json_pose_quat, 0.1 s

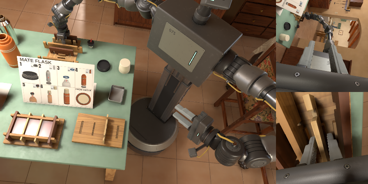R 274 -756 48, 0 0 -100, -78 -62 0, 23. L 429 194 598, -9 -97 -24, -15 -23 96, 32. Camera 836 235 1286, -45 -24 -86, -67 73 14
{"right": {"position": [0.274, -0.756, 0.048], "rotation": [0.001, 0.901, -0.433, 0.000], "gripper": 0.023}, "left": {"position": [0.429, 0.194, 0.598], "rotation": [0.615, 0.784, -0.087, 0.012], "gripper": 0.032}}

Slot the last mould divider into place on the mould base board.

{"right": {"position": [0.274, -0.756, 0.049], "rotation": [0.002, 0.901, -0.433, 0.001], "gripper": 0.000}, "left": {"position": [0.430, 0.194, 0.598], "rotation": [0.615, 0.784, -0.086, 0.013]}}
